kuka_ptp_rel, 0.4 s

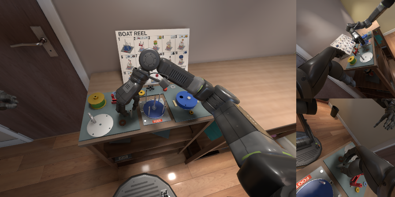R joints 79 25 -59 99 101 -88 -44, 424 -14 79, 0 0 -100, -41 91 0, 22, tips 15 29 124, 23 65 125, 6 65 125, -10 40 66, -21 39 60. L joints 88 100 -71 109 154 -62 -68, 389 345 186, 21 -45 -87, -37 78 -50, 96, tips 15 12 123, 21 -106 124, 4 -106 125, -13 -107 122, -28 -104 102. Torso joints 181. Base. Head -13 40. Camera 157 -17 459, 63 -17 -76, -22 -97 4

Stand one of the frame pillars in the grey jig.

R: PTP_REL {A1 -0.70, A2 0.06, A3 -0.29, A4 0.06, A5 -0.58, A6 0.43, A7 -0.41}
R: GRIP(20.5)
R: SET_thumb({thumb_x 0.0, thumb_y 1.5, thumb_z 0.0})
R: SET_index({index_x 0.0, index_y -1.0, index_z 0.0})
R: SET_middle({middle_x 0.0, middle_y -1.5, middle_z 0.0})
